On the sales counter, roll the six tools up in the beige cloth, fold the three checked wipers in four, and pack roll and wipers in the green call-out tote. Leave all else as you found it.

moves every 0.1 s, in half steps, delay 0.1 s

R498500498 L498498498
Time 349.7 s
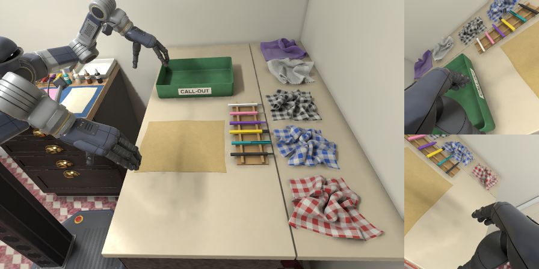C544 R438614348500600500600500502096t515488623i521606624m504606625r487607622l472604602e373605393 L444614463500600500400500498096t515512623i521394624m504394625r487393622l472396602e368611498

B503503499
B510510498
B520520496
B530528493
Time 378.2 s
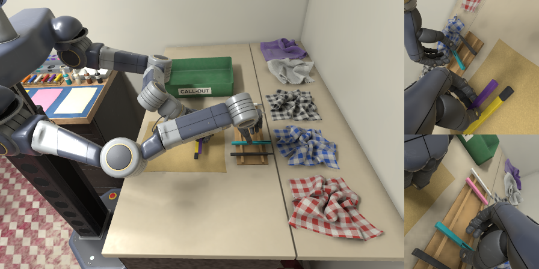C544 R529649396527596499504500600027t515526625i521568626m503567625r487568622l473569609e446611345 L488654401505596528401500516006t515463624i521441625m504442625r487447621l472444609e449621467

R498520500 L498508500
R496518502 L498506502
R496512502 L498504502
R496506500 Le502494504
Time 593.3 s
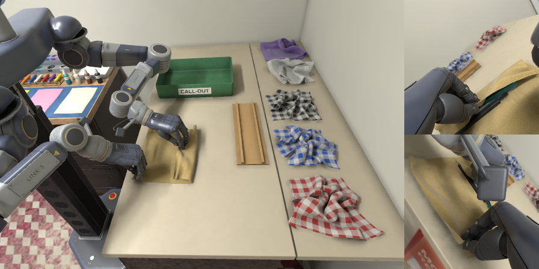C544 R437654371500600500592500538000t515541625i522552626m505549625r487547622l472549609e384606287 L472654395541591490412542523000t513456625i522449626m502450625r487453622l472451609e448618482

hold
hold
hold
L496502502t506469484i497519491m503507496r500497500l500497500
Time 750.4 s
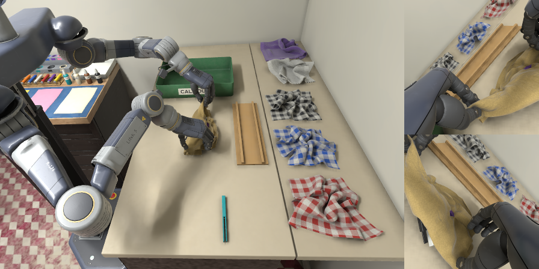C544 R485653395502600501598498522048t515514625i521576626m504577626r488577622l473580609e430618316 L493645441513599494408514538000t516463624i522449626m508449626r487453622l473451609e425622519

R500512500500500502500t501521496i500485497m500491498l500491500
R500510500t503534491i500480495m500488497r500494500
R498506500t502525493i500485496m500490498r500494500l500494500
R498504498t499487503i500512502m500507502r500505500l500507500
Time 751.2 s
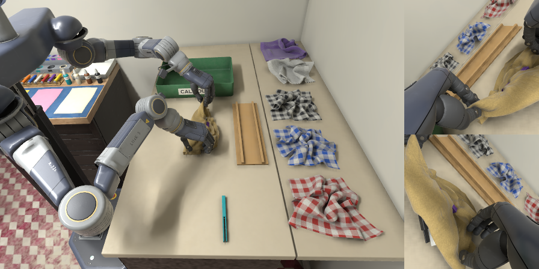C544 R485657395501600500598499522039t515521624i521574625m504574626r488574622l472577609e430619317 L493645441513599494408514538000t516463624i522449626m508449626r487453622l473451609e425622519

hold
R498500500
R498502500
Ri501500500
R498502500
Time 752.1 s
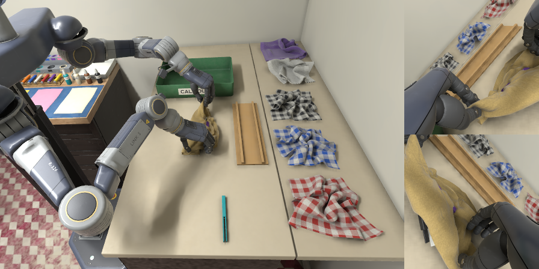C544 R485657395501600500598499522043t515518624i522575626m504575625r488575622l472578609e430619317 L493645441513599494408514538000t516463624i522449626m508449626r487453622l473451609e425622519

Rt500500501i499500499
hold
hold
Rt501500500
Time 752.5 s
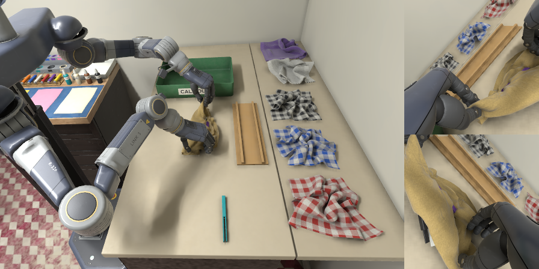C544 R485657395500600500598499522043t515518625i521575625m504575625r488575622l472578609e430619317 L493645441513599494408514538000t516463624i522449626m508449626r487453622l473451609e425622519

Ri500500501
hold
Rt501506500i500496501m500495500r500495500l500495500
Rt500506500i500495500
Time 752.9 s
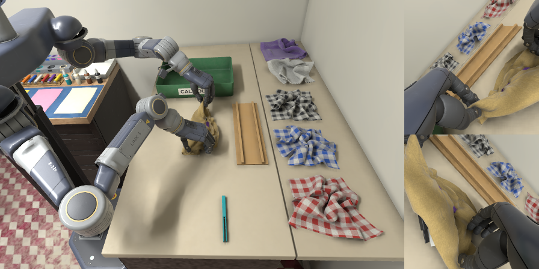C544 R485657395500600500598500522043t515518625i521575626m504575625r488575622l472578609e430619317 L493645441513599494408514538000t516463624i522449626m508449626r487453622l473451609e425622519

Ri500494500m500495500r500495500l500495500
R498504498t500506500i500494500m500495500r500495500l500495500
Rt500506500i500494500m500495500r500495500l500495500
R498502498i500494500m500495500r500495500l500495500
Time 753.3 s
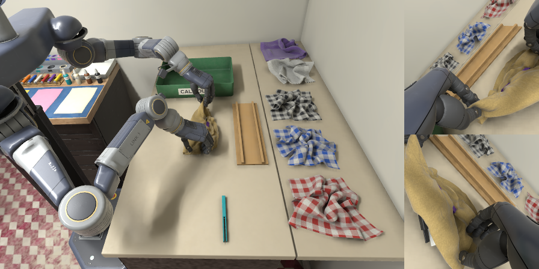C544 R485657395500600500598500522029t515524625i521567626m504568625r488568622l472570609e430619317 L493645441513599494408514538000t516463624i522449626m508449626r487453622l473451609e425622519

Rt500507500i500493500m500495500r500494500l500495500
Rt500506500i500494500m500495500r500495500l500495500
Rt500506500i500493500m500495500r500494500l500495500
R498502500t500507500i500493500m500495500r500494500l500495500
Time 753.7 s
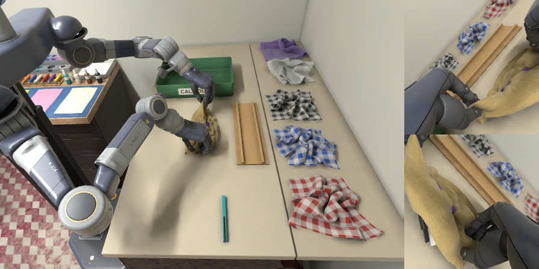C544 R485657395500600500598500522017t515529625i521561626m504562626r488562622l472565609e430619317 L493645441513599494408514538000t516463624i522449626m508449626r487453622l473451609e425622519

Rt500507500i500493500m500495500r500494500l500495500
Rt501507499i500493499m500495500r500494500l500495500
Rt501508499i500492499m500494500r500494500l501495500
Rt501508499i500493498m500494499r500494500l501495500
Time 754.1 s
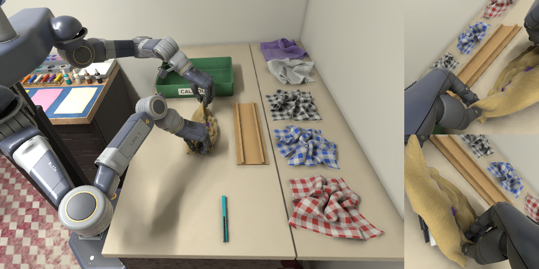C544 R485657395500600500598499522005t515535625i521554626m504556626r488555622l472559609e430619317 L493645441513599494408514538000t516463624i522449626m508449626r487453622l473451609e425622519

R498500498t500505499i500493498m500494499r500494500l500495500
R498502498t500502499i500497499m500494499r500495499l500495500
Rm500494500l500495500
Rt501507498i500497499m500498499l500496500
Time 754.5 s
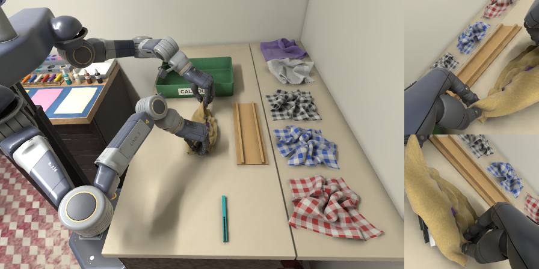C544 R485657395501600500598499522002t515535625i521552626m504551626r488548622l472553609e430619317 L493645441513599494408514538000t516463624i522449626m508449626r487453622l473451609e425622519

Rt502522493i499489496m500496497r500499500
Rt504536484i498482492m501493495
Rt506543478i497477489m501490494
R498504500
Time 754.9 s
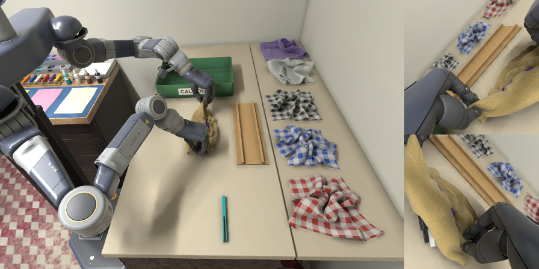C544 R485657395501600500598499522000t515537625i522552626m504551626r488547621l472549609e430619317 L493645441513599494408514538000t516463624i522449626m508449626r487453622l473451609e425622519

hold
Rt506541477i497476488m501488493
R498502500
Ri497475488
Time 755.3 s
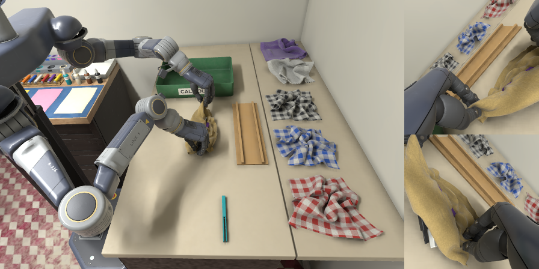C544 R485657395501600500598499522000t515539625i522553626m508552626r488547621l472549609e430619317 L493645441513599494408514538000t516463624i522449626m508449626r487453622l473451609e425622519

hold
Rm496487494
hold
hold
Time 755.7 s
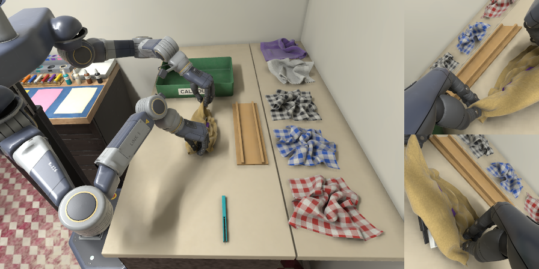C544 R485657395501600500598499522000t514539625i521553626m504552626r488547621l472549609e430619317 L493645441513599494408514538000t516463624i522449626m508449626r487453622l473451609e425622519

R498500498
R498502498i497474488m504488494
Rt507541478
hold
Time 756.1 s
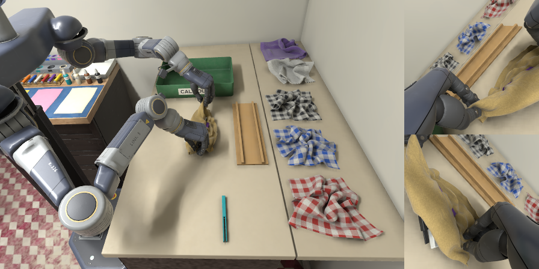C544 R485657395501600500598499522000t514539625i522552626m504551626r488547621l472549609e430620317 L493645441513599494408514538000t516463624i522449626m508449626r487453622l473451609e425622519

hold
Rt505541477
hold
hold
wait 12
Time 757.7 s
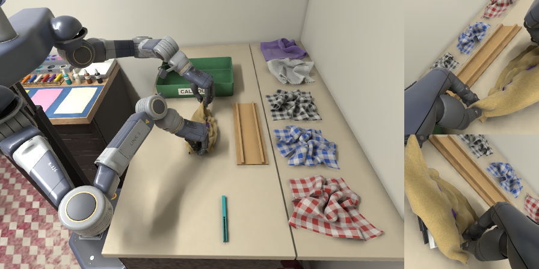C544 R485657395501600500598499522000t515540625i523552626m507552626r488547621l472549609e430619317 L493645441513599494408514538000t516463624i522449626m508449626r487453622l473451609e425622519

R496502498 L496498496
R496500494 L494498494
R496496488500500498500 L492496490
R495492482 L491496484
R495490478500500498500 L489496478
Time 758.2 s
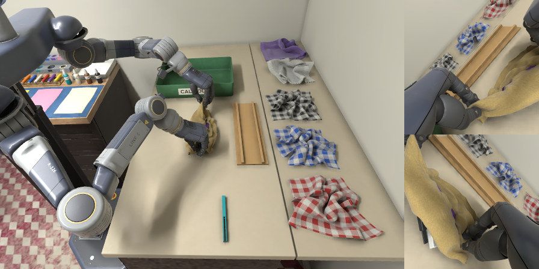C544 R485656394501600500598499522000t515540625i523552626m507552626r488547621l472549609e429620316 L493645440513599494408514538000t516463624i522449626m508449626r487453622l473451609e425622519

R493488476500500496500 L487496475
R493490474 L487498473
R495494472 L487502473
R495496470 L487504471
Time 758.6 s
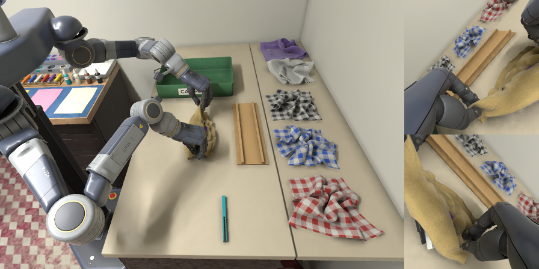C544 R484654388503600500598497522000t515540625i523552626m507552626r488547621l472549609e424620310 L490644434513599494408514538000t516463624i522449626m508449626r487453622l473451609e429622515

R493498470e477498477 L487504471
R491498470e477496477 L487504471
R491498470 L487504471
R493500470 L487504471e517496483
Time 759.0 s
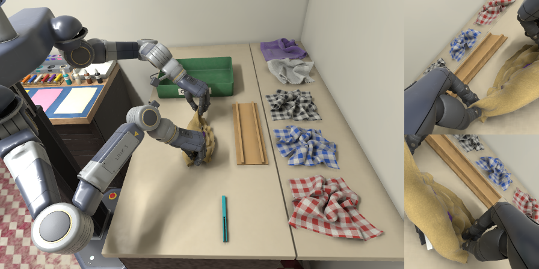C544 R483654382503600501598497522000t515540625i523552626m507552626r488547621l472549609e420620307 L488645429513599494408514538000t516463624i522449626m508449626r487453622l473451609e431622513

R495500470 L487504471
R493498470 L489504474
R493498470 L487506471
R493498470 L487506471
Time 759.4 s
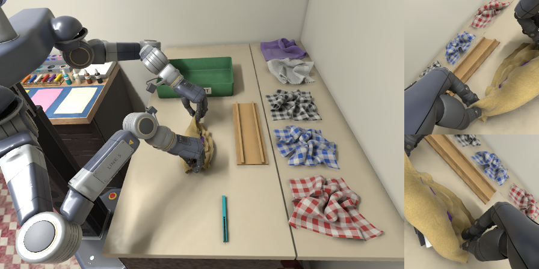C544 R482654375503600501598497522000t515540625i523552626m507552626r488547621l472549609e415620303 L486647422513599494408514538000t516463624i522449626m508449626r487453622l473451609e435622508

R493500472 L487504473
R493500476e477500485 L489502478
R493498480e480496487 L491502482
R495498484e486498491 L493502486
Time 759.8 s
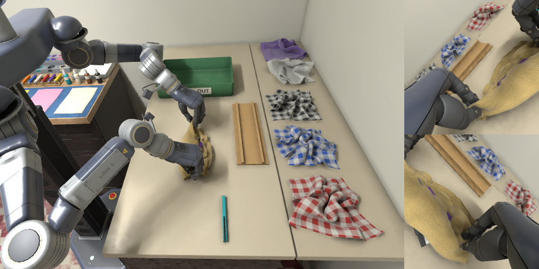C544 R481654369503600501598497522000t515540625i523552626m507552626r488547621l472549609e409621299 L484648416513599494408514538000t516463624i522449626m508449626r487453622l473451609e438623504

R496500490e492500496 L494502492
Re498500498 L496500496
hold
hold
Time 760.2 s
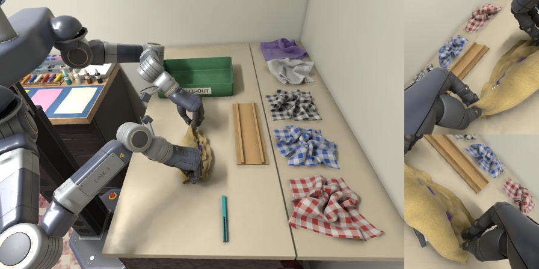C544 R481654366503600500598497522000t515540625i523552626m507552626r488547621l472549609e407620298 L483648414513599494408514538000t516463624i522449626m508449626r487453622l473451609e439623502

hold
hold
hold
R498498502 L498498504
hold
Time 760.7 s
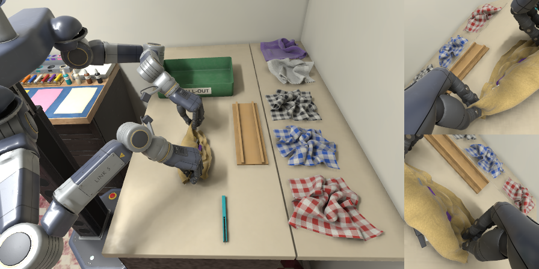C544 R481654366503600500598497522000t515540625i523552626m507552626r488547621l472549609e407620298 L483648414513599494408514538000t516463624i522449626m508449626r487453622l473451609e439623502

hold
hold
hold
L496500502502500500500
L492502502502498500500
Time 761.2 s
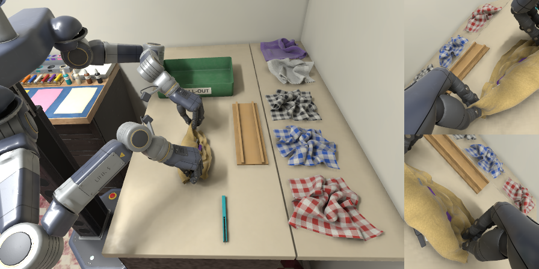C544 R481654366503600500598497522000t516540625i523552626m507552626r488547621l472549609e407620298 L483648414513599494408514538000t516463624i522449626m508449626r487453622l473451609e439623502

L490504502502494502500
L488508502502492504500
L486512499502492504500
L484512499502492504500
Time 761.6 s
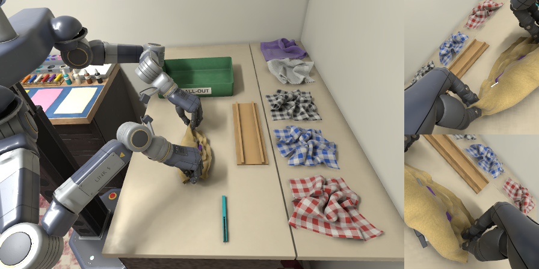C544 R481654366503600500598497522000t516540625i523552626m507552626r488547621l472549609e407620298 L481649414511599496407512534000t516463624i522449626m508449626r487453622l473451609e439623501

L484514499502492504500
L484514499502492506500e504500490
L482514499502490506500e506498490
L484514499502492504500
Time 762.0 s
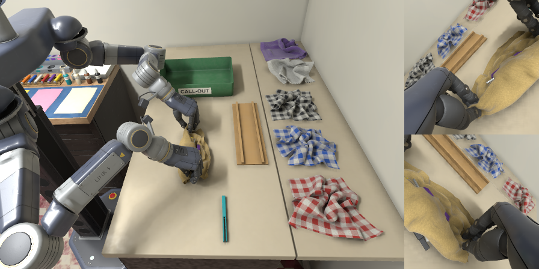C544 R481654366503600500598497522000t516540625i523552626m507552626r488547621l472549609e407620298 L477653414507600499404507527000t516463624i522449626m508449626r487453622l473451609e440624498

L486512497502494504500
L488510498500494504500
L492508500500496502500
L494504500
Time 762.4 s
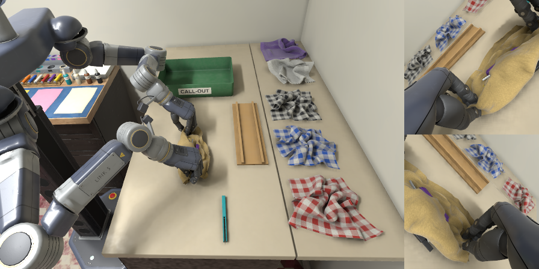C544 R481654366503600500598497522000t516540625i523552626m507552626r488547621l472549609e407620298 L475656414504600499403504523000t516463624i522449626m508449626r487453622l473451609e441625497

L496502500500498500500
hold
hold
Lt504462480m497511494
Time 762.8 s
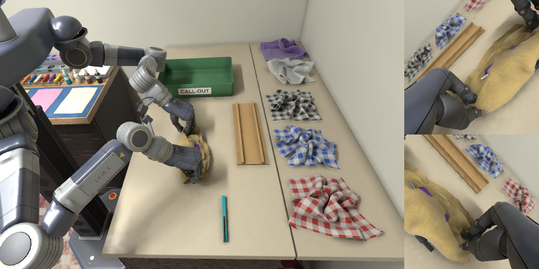C544 R481654366503600500598497522000t516540625i523552626m507552626r488547621l472549609e407620298 L475656413504600500402504521000t516463624i522450626m508449626r487453622l473451609e441625496

Lt503471487i497516493m497507496r500496500l499496501
Lt501491496i498500498m497496498r500490500l499490501
L498500502t500506500i499488501m500488500r500486501l499483501
Lt500509500i500487499m500487500r500490500l500488500
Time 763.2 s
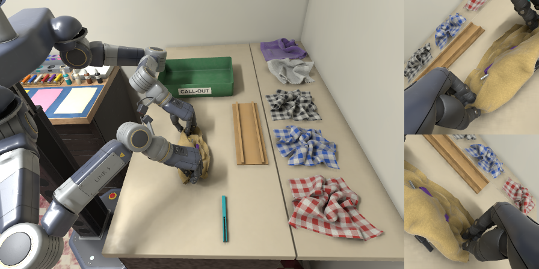C544 R481654366503600500598497522000t516540625i523552626m507552626r488547621l472549609e407620298 L474656413504600500402504521001t515461623i521446626m504445625r487445622l472442610e441625496

Lt500511501i500488499m500489501r500492500
Lt500506500i500495499m500496500r500495499l501498499
Lt500501500i500499500
Lm500501500
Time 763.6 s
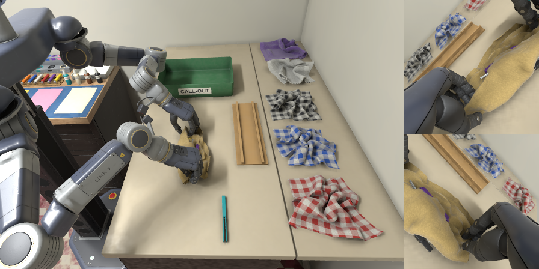C544 R481654366503600500598497522000t516540625i523552626m507552626r488547621l472549609e407620298 L474656414504600500402504521021t515471624i521435625m504435625r487437622l473435609e441625496

Lt500495500r500503500l500503500
Lt501489498i500503499m500502499
Lt502484496i500506498m500504499
Lt501489497i500505499r500502500l500502500
Lt500498499i500501500m500501500r500502500
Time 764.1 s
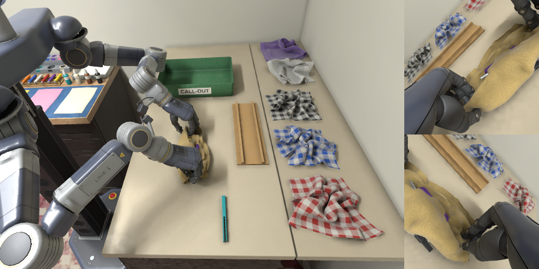C544 R481654366503600500598497522000t516540625i523552626m507552626r488547621l472549609e407620298 L474656414504600500402504521008t516461623i521439624m504438625r487439622l473437609e441625496

Lt499503501r500502500l500502500
Lt499504501i500499500r500502500
Lt499504502i500498501
Lt500504502
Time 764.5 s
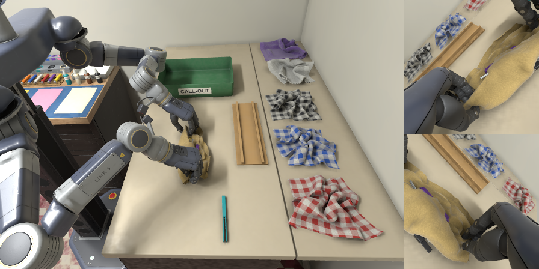C544 R481654366503600500598497522000t516540625i523552626m507552626r488547621l472549609e407620298 L474656414504600500402504521006t515460622i521439624m504439625r487442622l473440609e441625496

Lt500503501
L498496502t500504500i500499500m500499500r500498500l499498500
L498492502t500506500i500498500m500498500r500495500l499495500
L498486502t500507501m500497501r500493500l500494500
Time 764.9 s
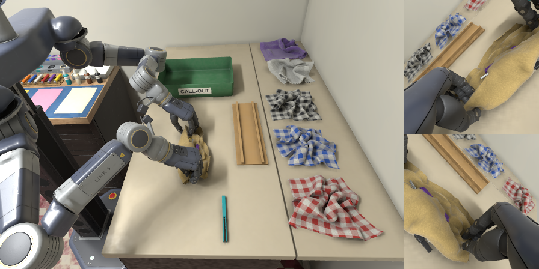C544 R481654366503600500598497522000t516540625i523552626m507552626r488547621l472549609e407620298 L474656414504600500402504521011t515464624i521438625m504438625r487442622l473439609e441625496

L498482502r500495500
L498478502
L502476500500502500500
L506478498
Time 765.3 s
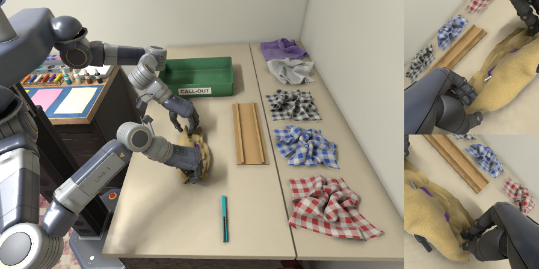C544 R481654366503600500598497522000t516540625i523552626m507552626r488547621l472549609e407620298 L474653414504600499402504521020t515470625i521436625m504436625r487435622l473434609e442624496

L510480496500502502500
L512482494
L514484493500502500500
L512486492500504498500
